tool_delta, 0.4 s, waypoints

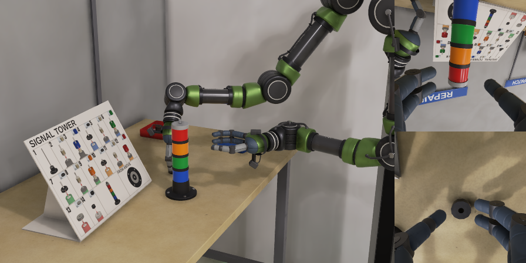R -89 711 1741, 0 100 0, 17 0 98, 38, tips 0 -28 146, 12 27 147, -12 27 146. L 57 571 1572, -100 0 6, -6 1 -100, 65, tips 0 42 146, 12 -40 146, -12 -40 146. Base. Camera 744, 0 32 95, 100 1 0

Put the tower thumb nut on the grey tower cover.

R500500515500500500501t500500500i500500500m500500500 L500500500500499499501t500500500 B500500500
